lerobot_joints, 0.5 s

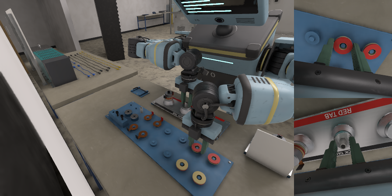R joints 130 16 -91 115 -80 88 -81, 377 -9 943, 0 0 -100, 2 100 0, 26. L joints 126 32 -97 94 96 -86 61, 538 145 908, -1 0 -100, 1 100 0, 37. Torso joints 372. Base. Camera 882 293 1347, -55 -64 -54, -72 69 -7
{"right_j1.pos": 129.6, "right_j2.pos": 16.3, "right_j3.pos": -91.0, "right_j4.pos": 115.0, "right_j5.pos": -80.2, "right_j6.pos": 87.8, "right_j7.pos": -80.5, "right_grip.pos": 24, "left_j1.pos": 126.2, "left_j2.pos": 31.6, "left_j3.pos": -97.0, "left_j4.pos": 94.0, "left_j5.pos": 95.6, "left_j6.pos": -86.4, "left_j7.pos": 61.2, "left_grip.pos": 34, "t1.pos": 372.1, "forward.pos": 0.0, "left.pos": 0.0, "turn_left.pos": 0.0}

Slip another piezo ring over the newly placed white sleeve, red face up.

{"right_j1.pos": 132.5, "right_j2.pos": 22.5, "right_j3.pos": -87.9, "right_j4.pos": 111.9, "right_j5.pos": -76.1, "right_j6.pos": 92.2, "right_j7.pos": -83.3, "right_grip.pos": 44, "left_j1.pos": 128.9, "left_j2.pos": 30.5, "left_j3.pos": -94.6, "left_j4.pos": 95.8, "left_j5.pos": 98.2, "left_j6.pos": -89.5, "left_j7.pos": 64.2, "left_grip.pos": 29, "t1.pos": 372.1, "forward.pos": -0.1, "left.pos": -0.2, "turn_left.pos": 0.0}
